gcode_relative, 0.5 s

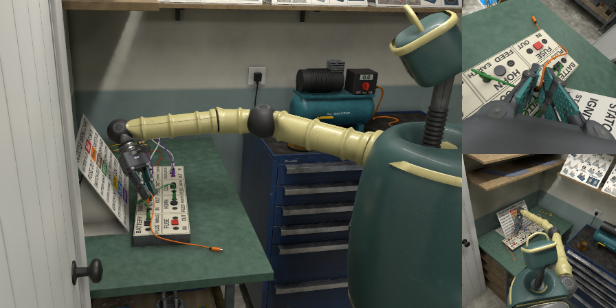R 848 15 100, -65 28 -70, 38 92 1, 11. Base. Camera 31 1132 813, 39 -84 -38, -90 -44 4

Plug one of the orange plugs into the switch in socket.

G91 G1 X-1.3 Y-0.8 Z-11.4 A0.0 B0.0 C0.0 S7.4
